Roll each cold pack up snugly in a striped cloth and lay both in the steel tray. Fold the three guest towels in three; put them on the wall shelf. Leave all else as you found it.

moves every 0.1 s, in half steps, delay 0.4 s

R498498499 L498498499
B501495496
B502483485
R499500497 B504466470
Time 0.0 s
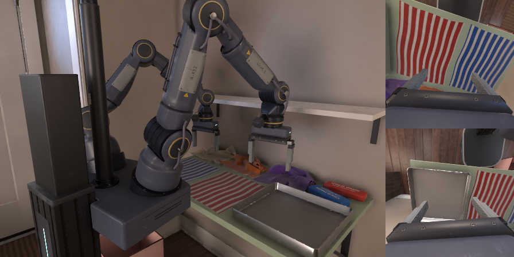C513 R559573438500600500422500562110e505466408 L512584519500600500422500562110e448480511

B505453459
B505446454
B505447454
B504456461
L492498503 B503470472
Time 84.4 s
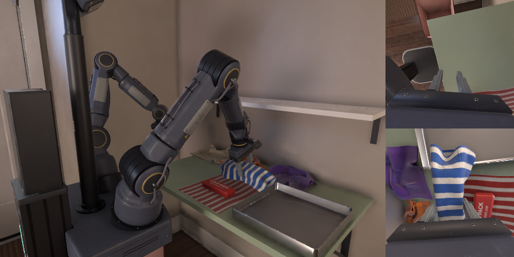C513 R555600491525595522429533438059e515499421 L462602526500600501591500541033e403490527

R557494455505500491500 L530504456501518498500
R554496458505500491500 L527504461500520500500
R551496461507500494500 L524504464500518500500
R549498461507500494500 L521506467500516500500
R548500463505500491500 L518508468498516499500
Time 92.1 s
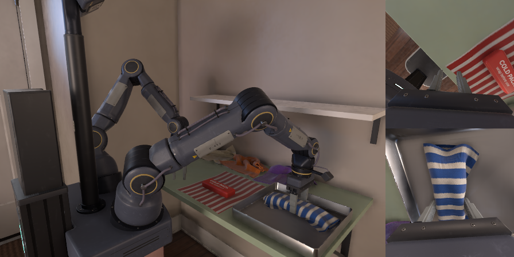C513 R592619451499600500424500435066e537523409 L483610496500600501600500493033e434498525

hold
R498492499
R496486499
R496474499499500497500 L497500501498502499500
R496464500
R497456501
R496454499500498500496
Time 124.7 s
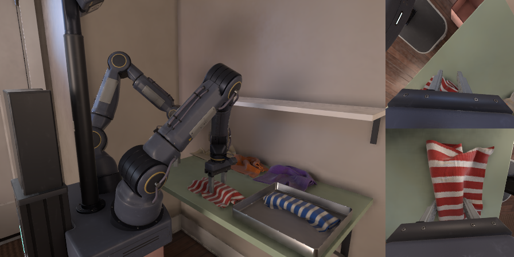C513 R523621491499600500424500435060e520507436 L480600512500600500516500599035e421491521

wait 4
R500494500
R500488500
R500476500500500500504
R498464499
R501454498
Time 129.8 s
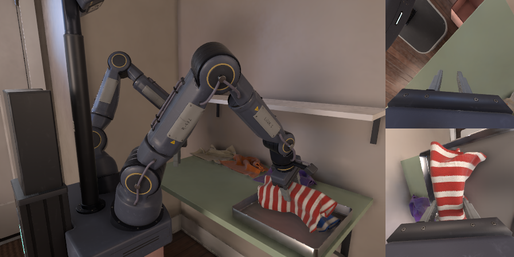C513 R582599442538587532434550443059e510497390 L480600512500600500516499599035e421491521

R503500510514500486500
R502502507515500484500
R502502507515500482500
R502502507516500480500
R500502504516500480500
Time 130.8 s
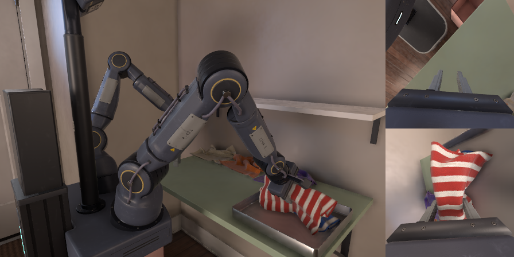C513 R584601445556567548449574456059e512503380 L480600512500600500516499599035e421491521

R485514488
R483514487
R483512489
R483512487499500502500
R483510487496500505500
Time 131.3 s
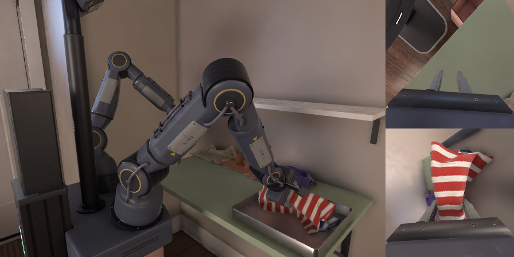C513 R582604444558563551452577459059e514507376 L480600512500600500516499599035e421491521

R482510487493500506500
R480510486493500508500
R480510486493500508500
R480508484493500508500
R482508487493500508500
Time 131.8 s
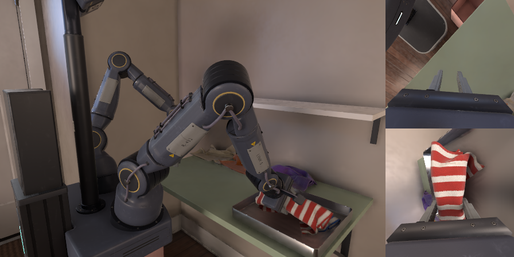C513 R579608440557565550450576458059e514508374 L480600512500600501516499599035e421491521

R483508487492500510500
R485510490489498511500
R486508491488500515500
R486506491485500516500
R488504491485500518500
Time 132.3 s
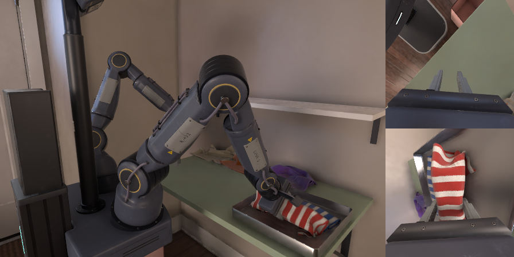C513 R574611437552573545445569453059e512505376 L480600512500600501516499599035e421491521

R488506491485500518500
R488506491485500518500
R488504491483500517500
R488504491483500517500
R488504491485500518500
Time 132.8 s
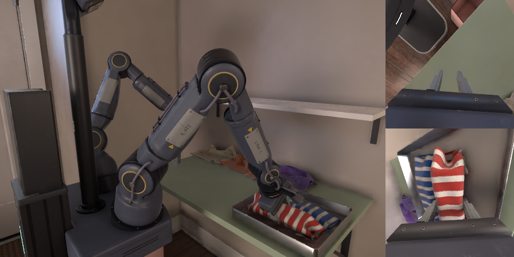C513 R571614434540584536436554445059e512501383 L480600512500600501516499599035e421491521

R490506492485500516500
R489504494485500516500
R489504494485500518500
R491504495484500520500
R491506495485500518500
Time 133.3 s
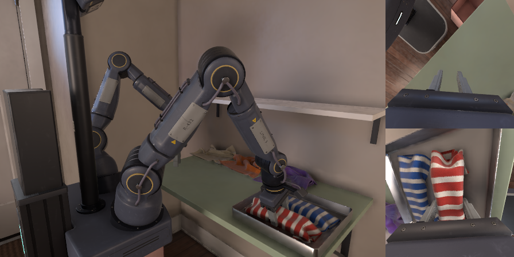C513 R569616432525594523429534439059e513499392 L480600512500600501516499599035e421491521

R491506495485500516500
R491504495485500516500e518510526
R493504495488500515500
R494504498492500510500
R494502498494500504500
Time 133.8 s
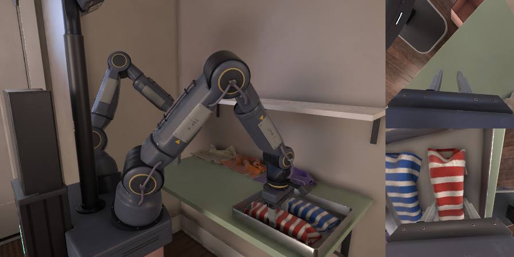C513 R567618431510599509425513435059e517501398 L480600512500600500516499599035e421491521

R496500499497500501500
hold
R498500499
hold
R498496499
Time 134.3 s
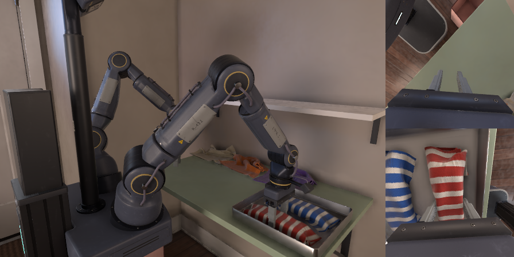C513 R566619430500600500424501435059e520503402 L480600512500600500516499599035e421491521

hold
hold
hold
R497500501500500500510
R497500501500500500505
hold
R498498499
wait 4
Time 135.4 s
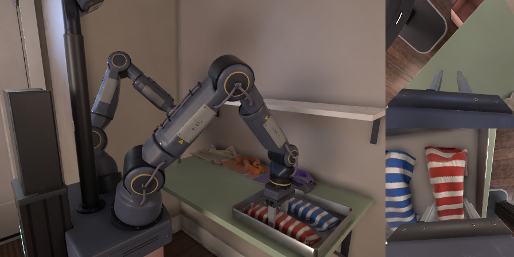C513 R566619430500600500424500435061e520503402 L480600512500600500516499599035e421491521

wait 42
R498498499500500500514
hold
hold
hold
hold
hold
hold
hold
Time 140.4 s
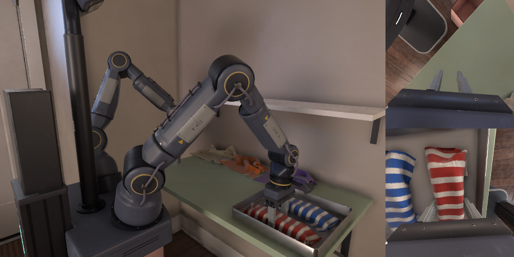C513 R566619430500600501424500435071e520503402 L480600512500600500516499599035e421491521

R497494501
R498488499
R498474499
R498464499
R497456501
R497456503500498500497
R496460505498494499500
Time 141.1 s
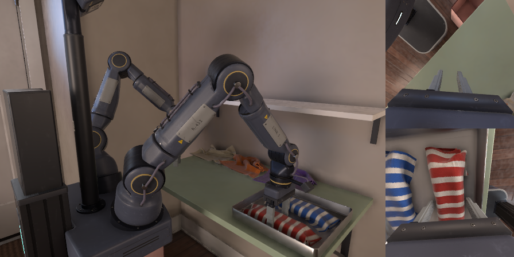C513 R566617430500600500424500435078e519502402 L480600512500600500516499599035e421491521

R495468509498490499500
R490472520500484500495
R485474533500482500500
R480476548500480500495
R473478560500478500500
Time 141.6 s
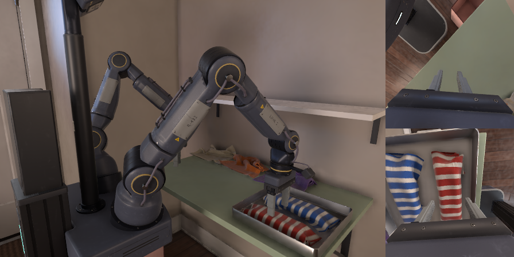C513 R566607430500600500426500433075e514498400 L480600512500600500516499599035e421491521

R469482570500480500495
R466484579500480500500
R466488579500482500496
R469492572500484500495
R476496553500488500500
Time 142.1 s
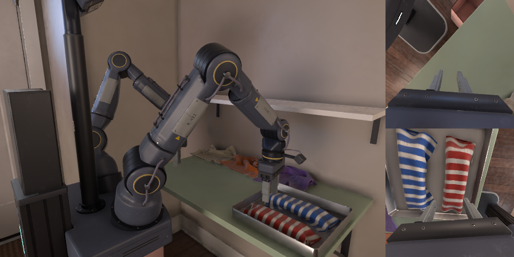C513 R561601442500600500439500421060e512496402 L480600512500600500516499599035e421491521

R485496535500492500500
R492498516
hold
hold
hold
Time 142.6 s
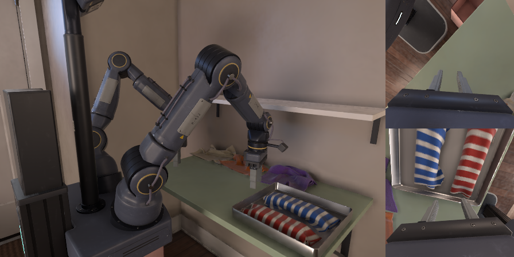C513 R554599459500600499451500413055e513496409 L480600512500600500516499599035e421491521

R505498498502502501500
R517498496502504501506
R533500493500506500500
R546502492500510500512
R556504489500512500500
R561506487500514500518
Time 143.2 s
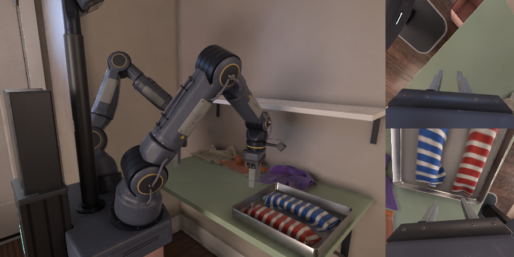C513 R554599460500600500451500413055e514497409 L480600512500600500516499599035e421491521

R561508487501514498500
R559510486501514498506
R554514486500514500500
R552516486500516500506
R548518486501516498500
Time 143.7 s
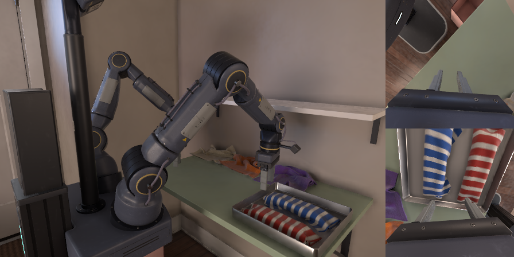C513 R567600458499600500443500418074e519501411 L480600512500600500516499599035e421491521

R545518487501516498506
R541520488500514500500
R539524487500514500500
R533532487498512499500
R524540488499508497500
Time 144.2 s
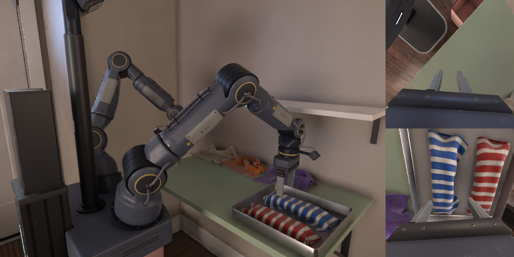C513 R582604455500600501433500426086e526508413 L480600512500600500516499599035e421491521

R513540494501504498500
R503534499
R498526499
R498520499
R498510499
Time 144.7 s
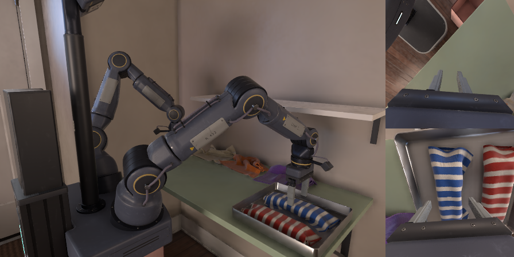C513 R591613451500600500425500434092e532516415 L480600512500600500516499599035e421491521

R497504501
hold
hold
hold
hold
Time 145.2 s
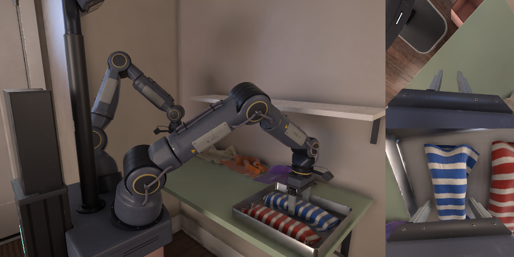C513 R592619451500600501424500435092e535520416 L480600512500600500516499599035e421491521

R498498499500500500494
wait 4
R497498501500500500495
hold
hold
R498498499500500500494
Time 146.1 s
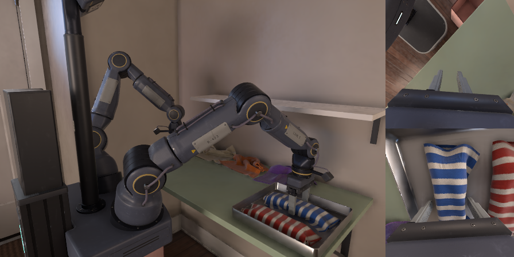C513 R592620451500600501424500435086e535520416 L480600512500600500516499599035e421491521

hold
R498498499500500500496
hold
R498498499500500500494
hold
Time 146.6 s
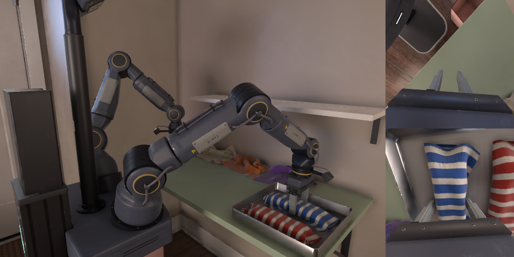C513 R592620451500600501424500435075e535520416 L480600512500600500516499599035e421491521

R496498499500500500495
hold
hold
R497498501501500498494
hold
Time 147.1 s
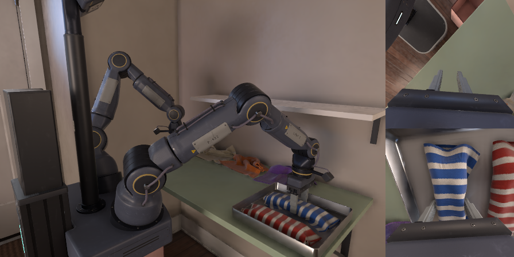C513 R592620451499600501424500435065e535520416 L480600512500600500516499599035e421491521

R497498501500500500494
hold
hold
R498498499
hold
